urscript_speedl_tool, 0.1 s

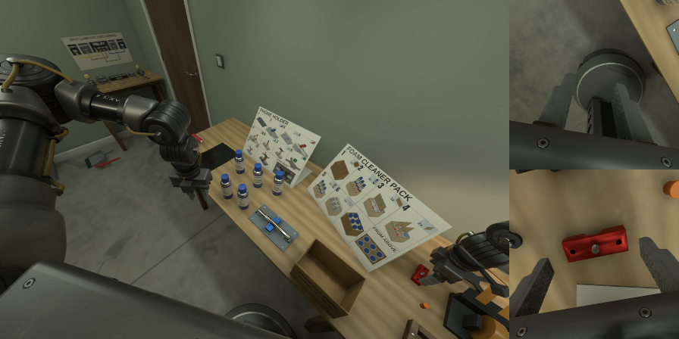R 609 674 165, 0 100 0, -80 0 -60, 91. L -191 487 348, 0 100 0, 99 0 -10, 39. Base. Camera 729, 0 71 70, 100 0 0

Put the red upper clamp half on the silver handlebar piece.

speedl(in_tool([-0.008, 0.013, 0.112, 0.00, 0.00, 0.00]), a=5) # right
rq_move(43) # right
speedl(in_tool([0.000, 0.000, 0.000, 0.00, 0.00, 0.00]), a=5) # left
rq_move(164) # left
set_base([0.000, 0.000, 0.00])
